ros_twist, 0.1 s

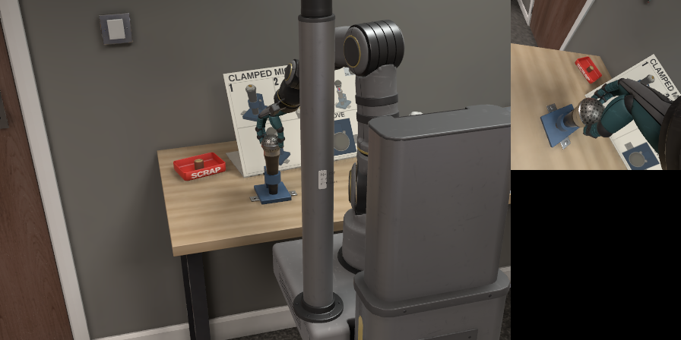R 458 117 156, -1 0 -100, 90 44 -1, 43, tips 4 11 104, 20 66 105, 4 68 105. Base. Camera -868 413 706, 89 -17 -42, -21 -98 -5

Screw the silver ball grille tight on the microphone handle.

twist: {linear: {x: -0.004, y: -0.003, z: 0.008}, angular: {x: -0.03, y: 0.03, z: -0.56}}
gripper: {position: 0.026}
thumb: {thumb_x: 0.000, thumb_y: 0.000, thumb_z: 0.000}
index: {index_x: 0.000, index_y: 0.000, index_z: 0.000}
middle: {middle_x: 0.000, middle_y: 0.000, middle_z: 0.000}
cmd_vel: {linear: {x: 0.000, y: 0.000}, angular: {z: 0.00}}
